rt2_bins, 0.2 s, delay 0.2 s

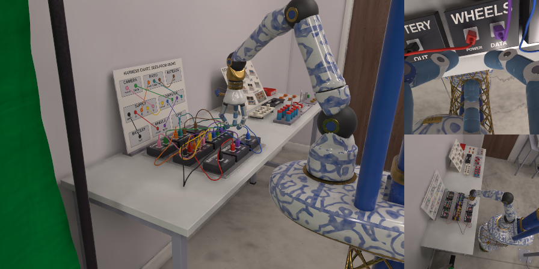R 463 -131 952, 0 0 -100, -67 -75 0, 32, tips 0 -24 147, 20 12 147, -21 12 147. Base. Camera -92 1018 1375, 49 -80 -34, -85 -52 0

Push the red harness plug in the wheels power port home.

0 126 128 144 128 128 128 198 128 128 128 128 128 128 128 128 128 128 128 128
